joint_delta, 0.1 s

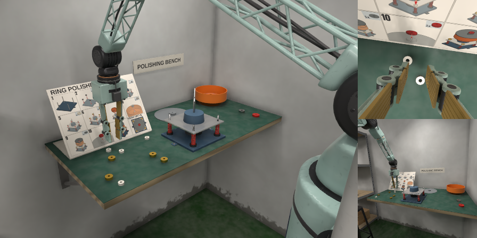R joints -4 58 85 0 37 4, 926 69 74, 1 0 -100, 0 -100 0, 36. Torso joints 227. Base. Camera -85 608 625, 68 -62 -39, -67 -74 1

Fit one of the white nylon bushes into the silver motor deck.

R488518483500499512500 B500500500
